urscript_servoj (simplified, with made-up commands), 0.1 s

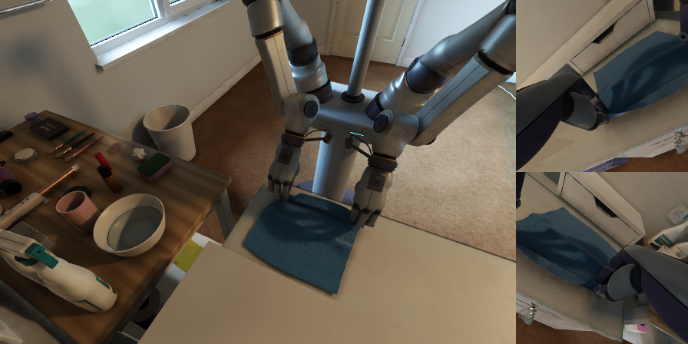R joints -18 48 129 -140 39 146, 500 -14 769, 2 0 -100, 100 7 2, 0, tips 15 45 137, 23 60 137, 5 61 140, -12 53 134. L joints 5 37 140 -154 43 150, 483 186 772, 3 0 -100, -99 -14 -3, 0, tips 14 -44 137, 23 -54 138, 5 -58 140, -12 -53 134. Camera 924 191 1358, -56 -40 -73, -54 84 -5
right: servoj([-0.3079, 0.8413, 2.2505, -2.4380, 0.6785, 2.5449])
right: rq_move(255)
right: set_thumb([0.015, 0.045, 0.137])
right: set_index([0.023, 0.060, 0.137])
right: set_middle([0.005, 0.061, 0.140])
right: set_ring([-0.012, 0.053, 0.134])
left: servoj([0.0878, 0.6529, 2.4372, -2.6950, 0.7454, 2.6173])
left: rq_move(255)
left: set_thumb([0.014, -0.044, 0.137])
left: set_index([0.023, -0.054, 0.138])
left: set_middle([0.005, -0.058, 0.140])
left: set_ring([-0.012, -0.053, 0.134])

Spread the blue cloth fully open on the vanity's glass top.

right: servoj([-0.3086, 0.8437, 2.2539, -2.4286, 0.6707, 2.5390])
right: set_thumb([0.020, 0.078, 0.122])
right: set_index([0.022, 0.044, 0.130])
right: set_middle([0.005, 0.047, 0.132])
right: set_ring([-0.011, 0.053, 0.134])
left: servoj([0.0887, 0.6565, 2.4400, -2.6865, 0.7426, 2.6099])
left: set_thumb([0.020, -0.076, 0.122])
left: set_index([0.021, -0.035, 0.129])
left: set_middle([0.005, -0.043, 0.132])
left: set_ring([-0.011, -0.053, 0.134])
